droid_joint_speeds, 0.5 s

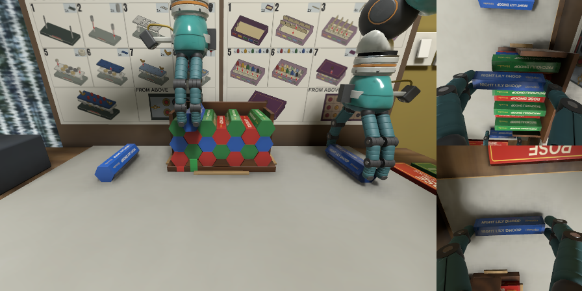R joints 121 65 -117 91 -70 60 41, 548 -261 43, 1 0 -100, -100 0 -1, 119, tips 0 -69 146, 12 67 147, -12 68 147. L joints 131 39 -109 76 -60 71 54, 562 46 129, 0 0 -100, 100 -1 0, 110, tips 0 63 146, 12 -64 147, -12 -63 147. Torso joints 422. Base. Head 0 21. Camera 195 0 194, 94 0 -35, 0 -100 0

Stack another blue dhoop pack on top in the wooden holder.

[0.00, 0.00, 0.01, -0.01, 0.01, 0.01, -0.01, 0.24, 0.000, 0.022, 0.005, 0.000, -0.016, 0.003, 0.000, -0.015, 0.003, 0.14, 0.11, -0.09, 0.35, -0.29, -0.30, 0.30, 0.07, 0.000, 0.024, -0.002, 0.000, -0.022, -0.002, 0.000, -0.022, -0.002, 0.000, 0.000, 0.000, 0.000, 0.00, 0.00]
